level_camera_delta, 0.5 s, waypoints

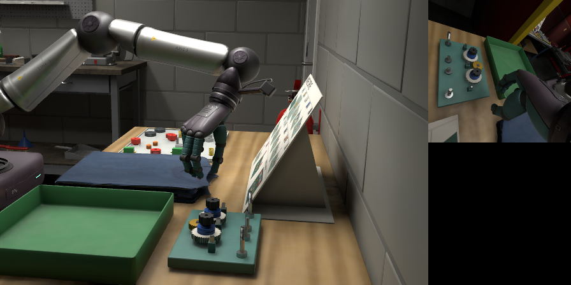R -11 306 1022, 0 100 0, -74 0 -68, 32, tips 15 23 124, 24 70 125, 6 71 125, -10 40 64, -21 39 58. Base. Camera 412, 0 24 97, 100 -2 0

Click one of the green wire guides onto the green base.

R468502667500474500499t500500500i500500500m500500500r500500502l500500502 B500500500
